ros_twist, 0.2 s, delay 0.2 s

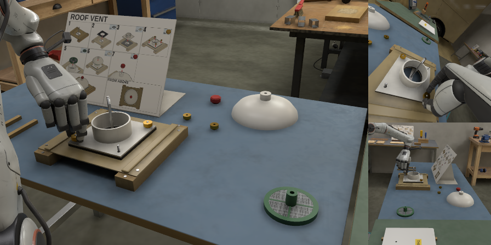R 505 291 69, 0 0 -100, -29 -96 0, 7, tips 21 47 176, 22 87 178, 9 63 99, -14 59 88, -31 58 79. Base. Camera -95 -347 526, 78 42 -47, 46 -89 -4

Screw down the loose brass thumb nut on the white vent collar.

twist: {linear: {x: 0.000, y: 0.000, z: 0.000}, angular: {x: 0.00, y: 0.00, z: 0.00}}
gripper: {position: 0.012}
thumb: {thumb_x: -0.052, thumb_y: 0.012, thumb_z: 0.000}
index: {index_x: 0.048, index_y: -0.009, index_z: 0.000}
middle: {middle_x: 0.000, middle_y: 0.000, middle_z: 0.000}
ring: {ring_x: 0.000, ring_y: 0.000, ring_z: 0.000}
little: {little_x: 0.000, little_y: 0.000, little_z: 0.000}
cmd_vel: {linear: {x: 0.000, y: 0.000}, angular: {z: 0.00}}
